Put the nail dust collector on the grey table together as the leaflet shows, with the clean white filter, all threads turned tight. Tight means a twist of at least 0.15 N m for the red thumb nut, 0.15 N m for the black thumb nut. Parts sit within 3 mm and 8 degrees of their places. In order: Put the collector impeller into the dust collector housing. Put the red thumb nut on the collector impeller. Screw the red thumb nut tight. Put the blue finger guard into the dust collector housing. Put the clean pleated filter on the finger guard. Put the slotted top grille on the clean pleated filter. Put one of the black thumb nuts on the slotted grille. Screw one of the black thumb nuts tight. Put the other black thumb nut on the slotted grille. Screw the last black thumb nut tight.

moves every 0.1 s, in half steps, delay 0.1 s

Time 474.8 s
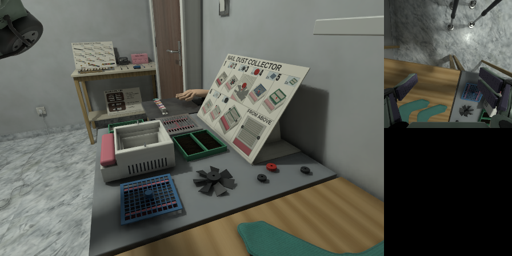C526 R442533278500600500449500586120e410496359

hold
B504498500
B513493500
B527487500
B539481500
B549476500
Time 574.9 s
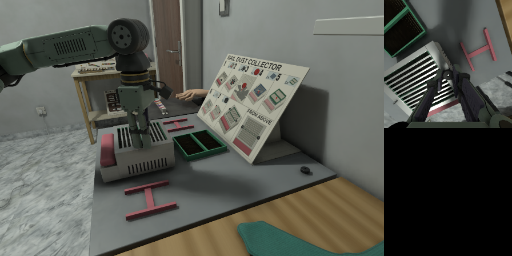C526 R466565369500600500462500408020e377518376

R500500500503624501500e503500501
R501500502503624501500e501502502
R499500503500622500500e500500500
R501500502500624500500e500500500
R501500502502622499500e499494498
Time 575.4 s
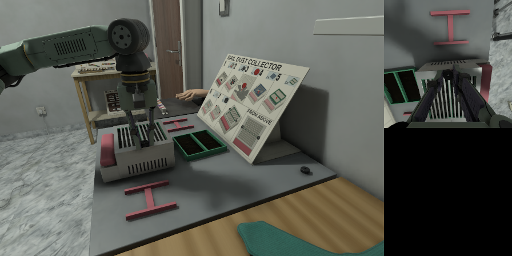C526 R466565369500600500400500495020e377519377

R501500502502622499500e501508502
R501500502502624499500e497496499
R501500502502616499500e500502500
R501500502500574500500
R501500502500530500500
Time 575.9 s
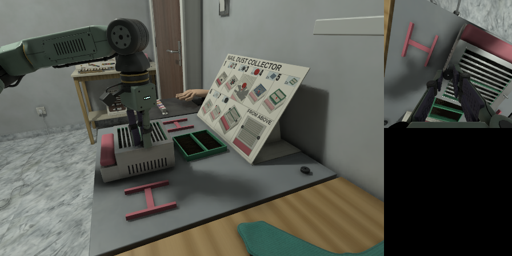C526 R466565369500600500439500579021e377519377

hold
hold
R503500501502502499510
hold
hold
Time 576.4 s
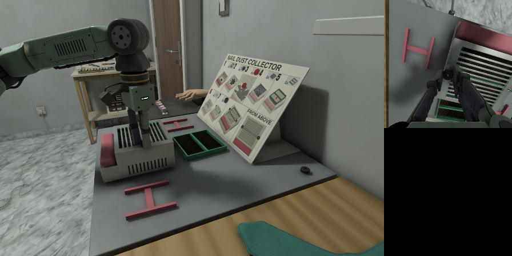C526 R466565369500600500441500581028e377520377

hold
hold
hold
R508476500500494500500
R522454497500484500500
R556462493500460500500
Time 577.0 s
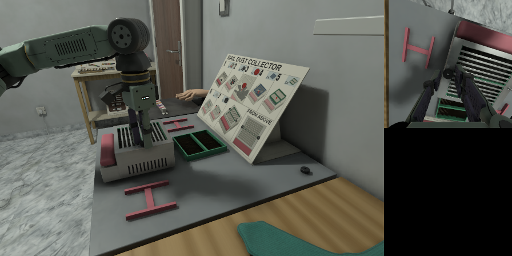C526 R468561369500600501437500578031e380516377

R593488488498434501500
R617508487498418501500
R627516486500412500500e620452509
R629520485501410497500e623472506
R627520486501408497500e626504507
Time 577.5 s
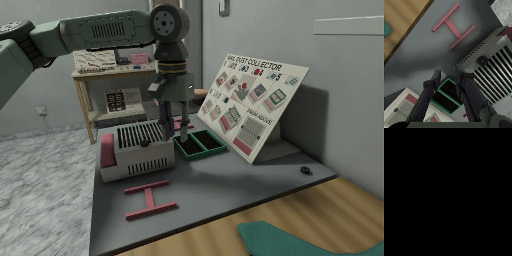C526 R494561366499600500403499525031e409505380

R627520486501408497500e623508500
R627522486501410497500
R630520487501408497500
R630520493501408497500
R632520499501406497500
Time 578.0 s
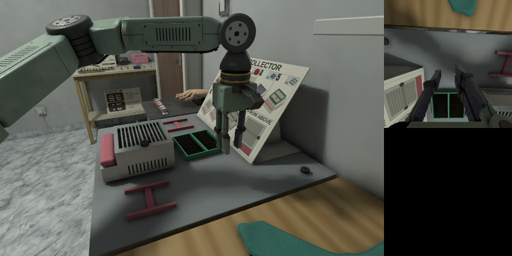C526 R528566362499600499416499445031e443506376

R631522506501404497500
R632522514501404497500
R625522518501408497500
R610524518503418497500
R591526518504430499500
